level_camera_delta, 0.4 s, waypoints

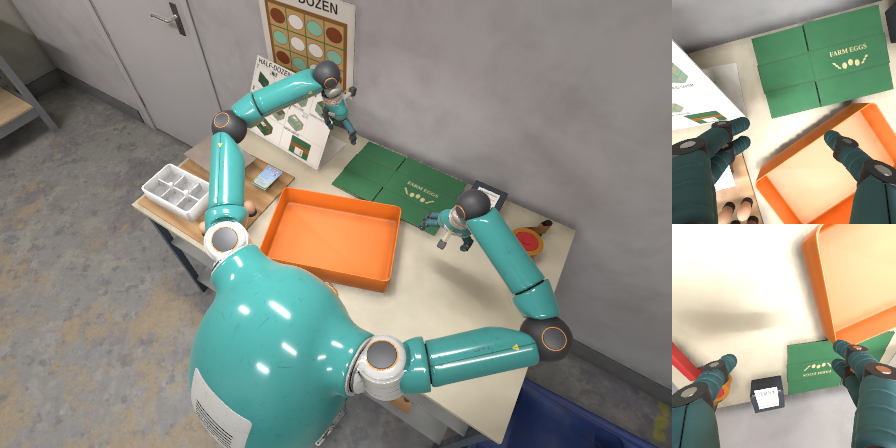R 296 885 565, 0 96 28, -83 -16 54, 107, tips 0 -62 147, 12 62 148, -12 62 148. L 15 830 927, 18 97 15, 63 0 -78, 82, tips 0 54 146, 12 -45 147, -12 -45 147. Base. Camera 1117, 0 83 56, 100 1 0

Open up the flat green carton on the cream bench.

R538551575518495498508t500495498i500503498m500503498 L520538551518519498475t500486500i500512500m500512500 B500500500
